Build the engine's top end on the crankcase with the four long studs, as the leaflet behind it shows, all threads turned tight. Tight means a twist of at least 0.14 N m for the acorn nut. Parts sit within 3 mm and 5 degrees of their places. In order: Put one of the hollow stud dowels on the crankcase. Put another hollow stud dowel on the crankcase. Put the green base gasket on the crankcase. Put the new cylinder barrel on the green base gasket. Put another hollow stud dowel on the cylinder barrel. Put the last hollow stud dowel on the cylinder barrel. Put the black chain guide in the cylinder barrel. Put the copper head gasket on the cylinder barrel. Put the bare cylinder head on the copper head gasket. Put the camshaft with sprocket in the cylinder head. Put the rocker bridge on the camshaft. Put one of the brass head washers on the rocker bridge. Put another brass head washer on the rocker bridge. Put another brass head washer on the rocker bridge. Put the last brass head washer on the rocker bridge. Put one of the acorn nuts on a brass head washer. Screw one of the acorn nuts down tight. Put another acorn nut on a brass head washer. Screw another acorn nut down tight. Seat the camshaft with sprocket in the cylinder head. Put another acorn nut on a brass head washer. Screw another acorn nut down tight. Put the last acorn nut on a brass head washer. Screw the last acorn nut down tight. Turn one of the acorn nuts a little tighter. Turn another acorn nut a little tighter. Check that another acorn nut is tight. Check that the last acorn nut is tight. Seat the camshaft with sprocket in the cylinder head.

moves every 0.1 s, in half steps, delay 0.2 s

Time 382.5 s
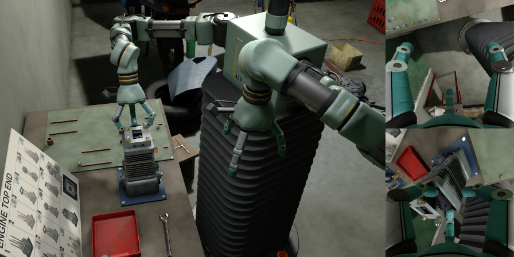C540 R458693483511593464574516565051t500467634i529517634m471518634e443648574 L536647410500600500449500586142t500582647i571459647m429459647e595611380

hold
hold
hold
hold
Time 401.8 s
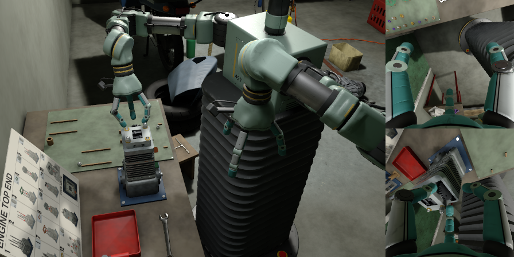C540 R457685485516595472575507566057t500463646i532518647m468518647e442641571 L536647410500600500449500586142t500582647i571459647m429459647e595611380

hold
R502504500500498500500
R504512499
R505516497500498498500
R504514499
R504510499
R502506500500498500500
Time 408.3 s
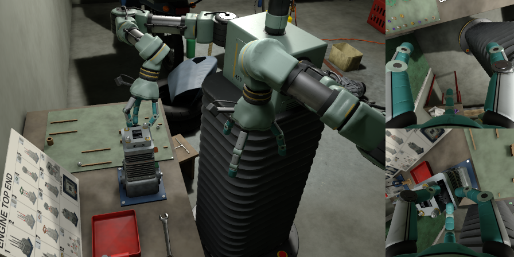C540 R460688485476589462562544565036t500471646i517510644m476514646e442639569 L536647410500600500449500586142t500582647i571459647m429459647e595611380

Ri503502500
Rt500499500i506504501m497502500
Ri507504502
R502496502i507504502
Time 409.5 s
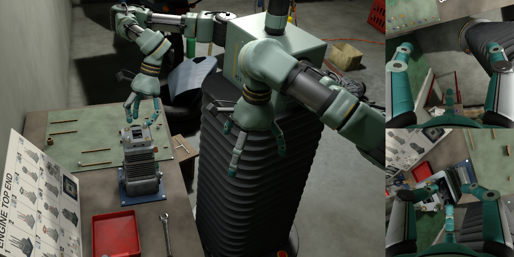C540 R461684486476590464562543566051t500466646i529517646m471516647e442635569 L536647410500600500449500586142t500582647i571459647m429459647e595611380

R506478522534488482500
R504480521534488480500
R504480521532488480500
R504482519528488483500
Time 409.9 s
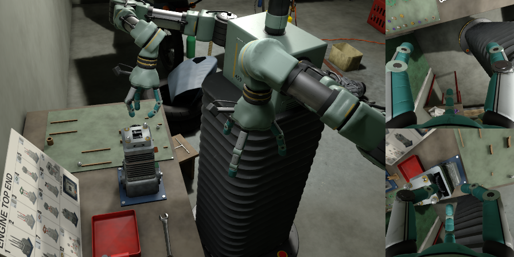C540 R462679490486597479561525575051t500466646i529517646m471516647e442628566 L536647410500600500448500586142t500582647i571459647m429459647e595611380

R505484515523490486500
R504490511514494490500
hold
hold
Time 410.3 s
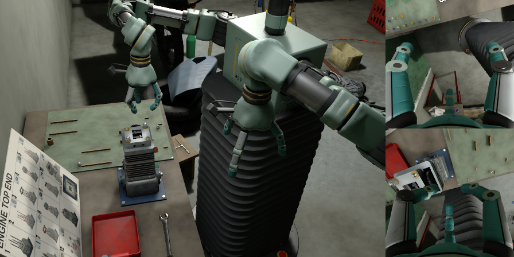C540 R463676493498600497557504582051t500466646i529517646m471516647e443623562 L536647410500600500449500586142t500582647i571459647m429459647e595611380

hold
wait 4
R494504497494506497500t500498500i502501500m498502499
R488510490487512493500
R481516482480518488500m498501500
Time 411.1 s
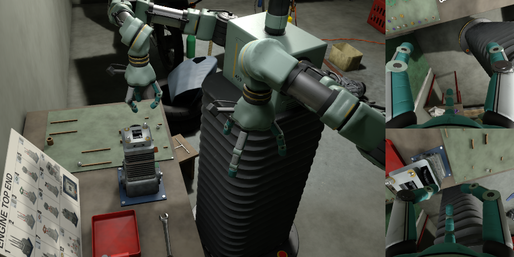C540 R464676494500600500556500583051t500466646i529517646m471516647e443622561 L536647410500600500449500586142t500582647i571459647m429459647e595611380

R476518477474520485500i501501500
R476522475473522483500
R476524475473522481500
R483526481479518484500
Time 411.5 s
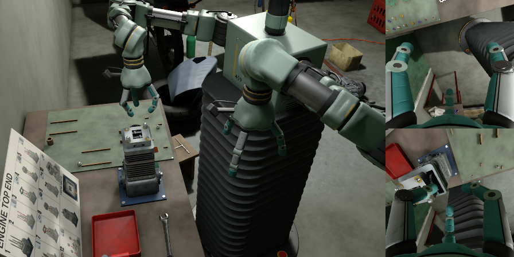C540 R461678490506599489564505577056t500465646i531518646m469518647e442629565 L536647410500600500449500586142t500582647i571459647m429459647e595611380

R490528486484512489500
R498528491491506494500
R501528494494504497500
R503524496
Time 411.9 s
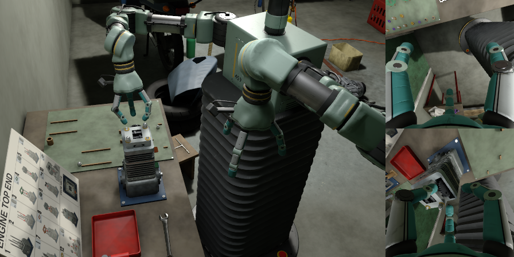C540 R457683486514596474573508568056t500464646i531518646m468518647e442639570 L535647410500600500449500586142t500582647i571459647m429459647e595611380

R504522499
hold
hold
hold
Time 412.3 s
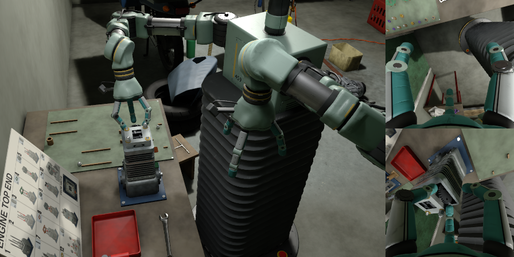C540 R457688484515595472574508567056t500464646i531518646m468518647e442643571 L536647410500600500449500586142t500582647i571459647m429459647e595611380

Rt500503501i497498500m504498500
Rt500504501i496498500m505498500
Ri496498500m505498500
R502500502t500506500i496498500m505497500
Ri496498500
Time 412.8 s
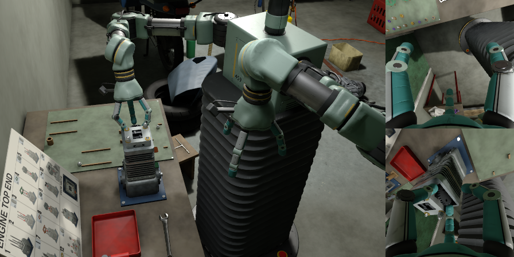C540 R457689484515595472574508567052t500466647i529517646m471517647e442643571 L536647410500600500449500586142t500582647i571459647m429459647e595611380

Rt500503499i498499500m503498499
Rt500508497i492495497m509494496
Rt500513495i486492494m516491493
Rt500514495i485491494m517489493
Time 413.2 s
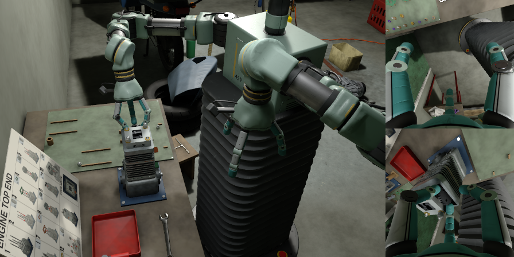C540 R457689484515595472574508567044t500470647i525515646m474515647e442643571 L536647410500600500449500586142t500582647i571459647m429459647e595611380

Ri491495496m515489494
Rt500506498i502501501m509491496
Ri506503503m507491497
Rt500503499i508504504m505493498
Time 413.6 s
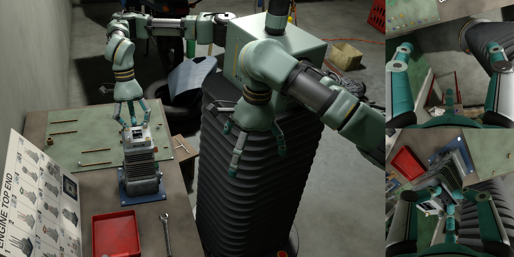C540 R457689484515595471574509567030t500473646i511507641m477516646e442643570 L536647410500600500448500586142t500582647i571459647m429459647e595611380

Rt500504499
hold
R502500502500500502500i501501500
R504500503499500506500
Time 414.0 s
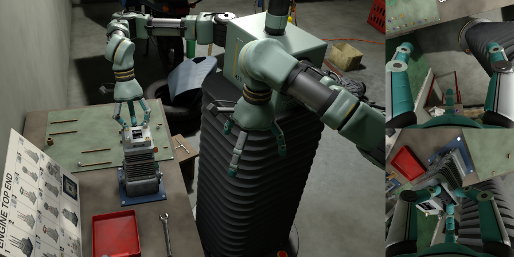C540 R458689484515595471574508567036t500471646i518510644m476515646e442643571 L536647410500600500449500586142t500582647i571459647m429459647e595611380

R506500503498500512500
R507502503497500516500
R507502503497500518500
R507502503497500518500
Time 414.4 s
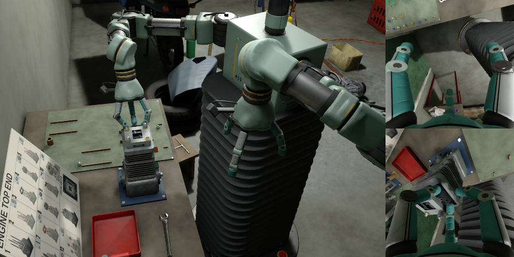C540 R458689484512595471574511567037t500471646i519511644m476515646e442643571 L536647410500600500449500586142t500582647i571459647m429459647e595611380

R506502503497500516500
R504502503498500512500
hold
hold
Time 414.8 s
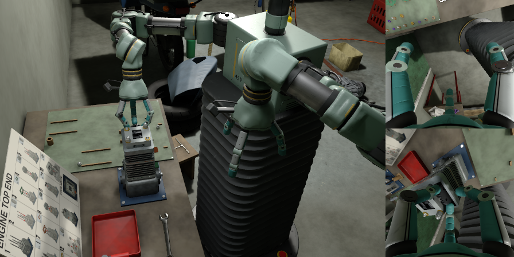C540 R458689484502595468572521566037t500471646i519511644m476514646e442642571 L536647410500600500449500586142t500582647i571459647m429459647e595611380

hold
R504502503499500504500
R506502503499500508500
R506502503498498510500
